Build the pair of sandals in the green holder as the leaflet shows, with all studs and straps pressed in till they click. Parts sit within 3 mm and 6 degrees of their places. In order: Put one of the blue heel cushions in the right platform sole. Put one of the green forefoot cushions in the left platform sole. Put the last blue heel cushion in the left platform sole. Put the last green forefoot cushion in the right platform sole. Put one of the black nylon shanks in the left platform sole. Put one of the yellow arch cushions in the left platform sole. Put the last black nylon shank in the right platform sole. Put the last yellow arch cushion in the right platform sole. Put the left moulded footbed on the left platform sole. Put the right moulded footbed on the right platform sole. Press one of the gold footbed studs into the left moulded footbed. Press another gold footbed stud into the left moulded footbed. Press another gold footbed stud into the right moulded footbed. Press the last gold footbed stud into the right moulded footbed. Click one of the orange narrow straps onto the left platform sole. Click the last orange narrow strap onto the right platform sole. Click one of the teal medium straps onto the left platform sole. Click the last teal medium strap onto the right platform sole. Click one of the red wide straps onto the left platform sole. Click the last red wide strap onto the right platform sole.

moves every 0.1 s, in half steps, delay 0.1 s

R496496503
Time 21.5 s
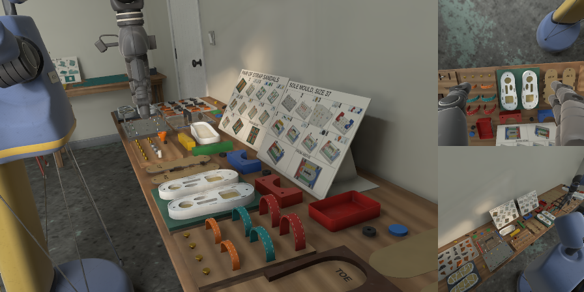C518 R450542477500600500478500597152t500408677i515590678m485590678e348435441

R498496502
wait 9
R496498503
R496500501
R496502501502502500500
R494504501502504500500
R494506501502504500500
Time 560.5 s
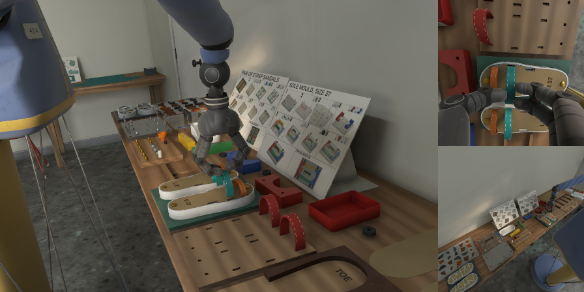C518 R493596487499600500406499466012t500481658i515515660m485516660e472466391

R498500502
R498502502
R498504502
R498506502
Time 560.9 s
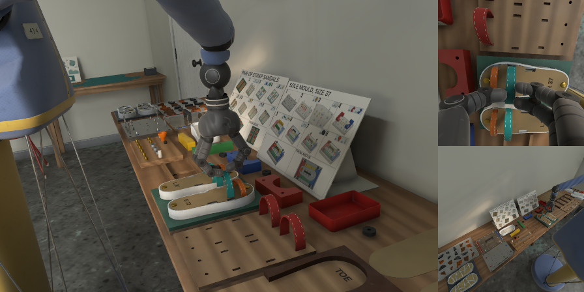C518 R494596487499600500406499466012t500481658i515515660m485516660e472467392

R498506502
R498506500
R496506501
R496506503
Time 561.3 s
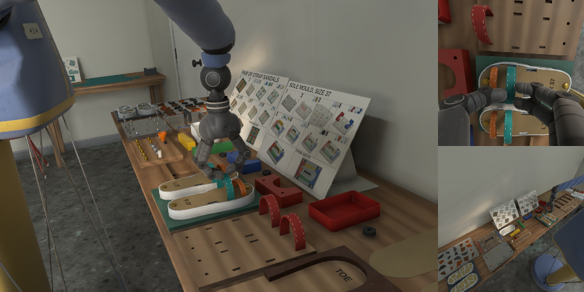C518 R494598487499600500406499466012t500481658i515515660m485516660e472468392

R498506502
R498504502
hold
R498498500
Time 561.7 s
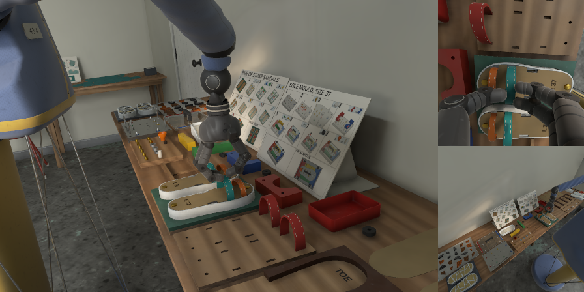C518 R494600487499600500406499466012t500481658i515515660m485515660e473469392

hold
hold
R498500502t500512494i500489494m500490495
R498502502i500488494m500489495
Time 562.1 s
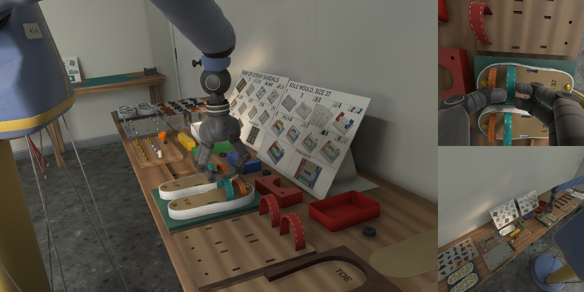C518 R494600487499600500406499466012t500481658i515515660m485515660e473469392

R498506502t500513493m500489494
R498506502t500513493
R498508500
R498512500
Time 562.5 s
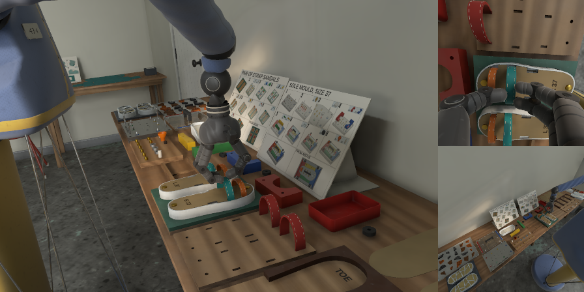C518 R494601487499600500406499466012t500482658i515516660m485516660e473470392

R498514500
R498518500
R496520501
R498522502
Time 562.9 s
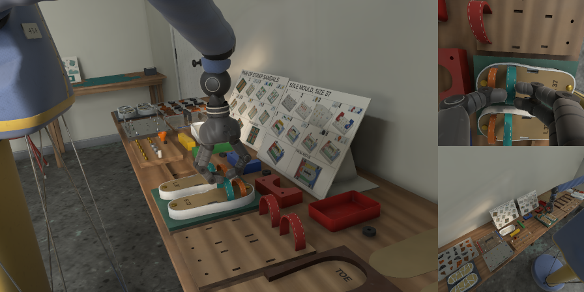C518 R494601487499600500406499466012t500482658i515516660m485516660e473470392

R498498502
hold
hold
hold
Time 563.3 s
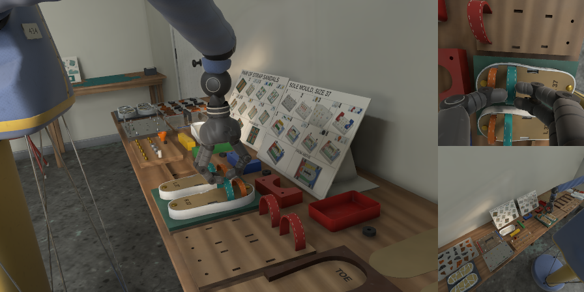C518 R494601487499600500406499466012t500482658i515516661m485516660e473470392

hold
hold
R498496502
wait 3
Rt500508496i500492496m500492496
R496498501t500501499i500499499m500499499
Rt500499500i500501500m500501500
Rt500497500i500503500m500503500
Rt500496500i500505500m500505500
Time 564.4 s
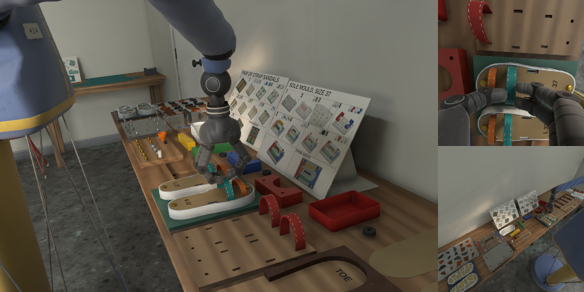C518 R494601487499600500406499466012t500482658i515516661m485516660e473470392

Rt500495500i500505500m500505500
R498498502t500498500i500504500
Ri500502500
hold
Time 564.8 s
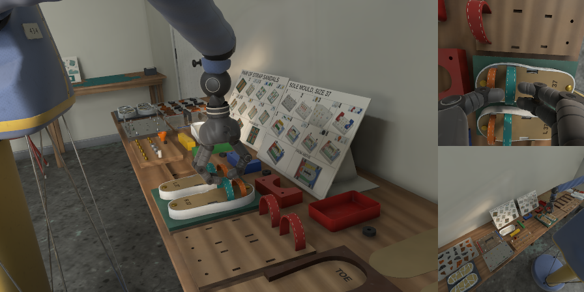C518 R493601487499600500406499466022t500477658i515522661m485521661e473470392

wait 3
R498482502t500496500i500504499m500504499
R502468498
R521468480t500496501
R541480460i500501500
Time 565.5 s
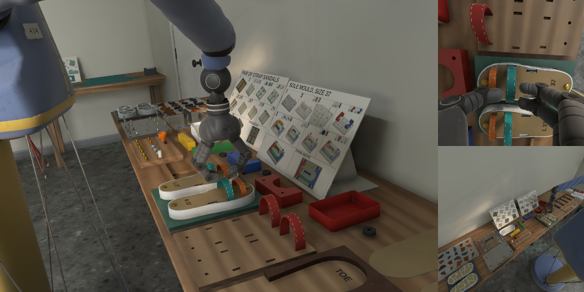C518 R494598487499600500406499466027t500475658i515524660m485524660e472468391

R560488442
R571494432500500498500
R572498430
R569498432
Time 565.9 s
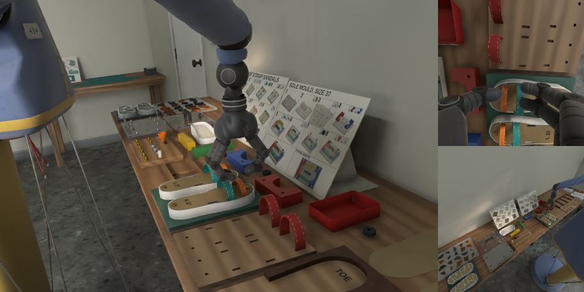C518 R506596475499600501406499466030t500473659i515526660m485526660e467467385

R559496444
R543498457
R524506477497500496500
R507514495e503504504
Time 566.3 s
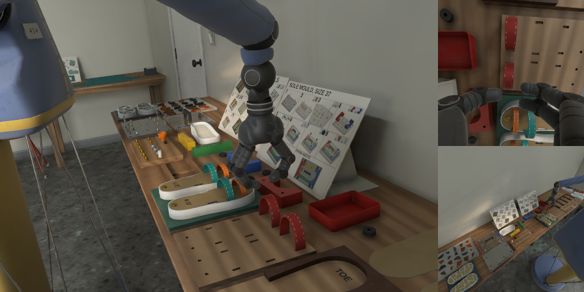C518 R519596463499600501406499466030t500473659i515525660m485526660e464467381

R500510502
hold
hold
R496498501
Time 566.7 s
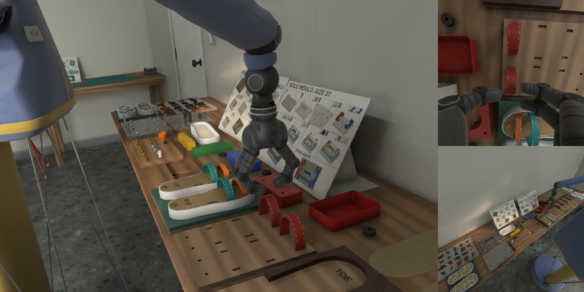C518 R520598462500600500406500466030t500473659i515525660m485526660e464467381

hold
hold
R498510502
R498520502
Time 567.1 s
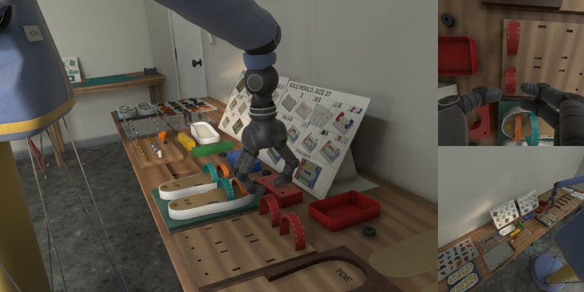C518 R520598462500600500406500466030t500473659i515525660m485526660e464467381

R498522502
R498516502
R496512503
R496510503
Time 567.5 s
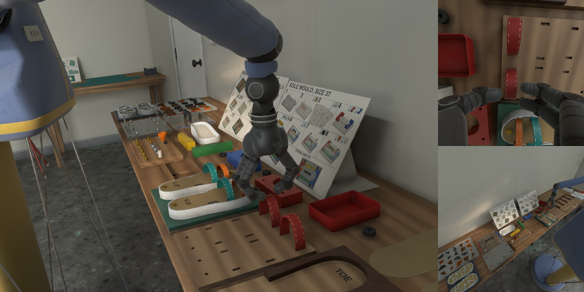C518 R520603462500600500406500466030t500473659i515525660m485526660e465470382

hold
hold
hold
R498496500t500506499i500495500m500495500
R498496498500500502500
